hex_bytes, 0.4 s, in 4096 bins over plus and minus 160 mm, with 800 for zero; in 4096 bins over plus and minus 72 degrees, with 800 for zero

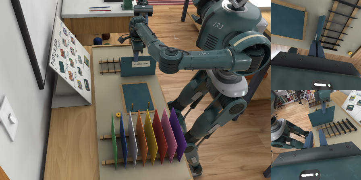R 88 682 1251, 8 42 -90, -100 1 -8, 20. L 41 754 1012, 0 100 1, -16 -1 99, 4. Base. Camera 884, 4 70 72, 100 -5 0

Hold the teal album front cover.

800800800800800800D187FF7FB72B800800800FED800800800
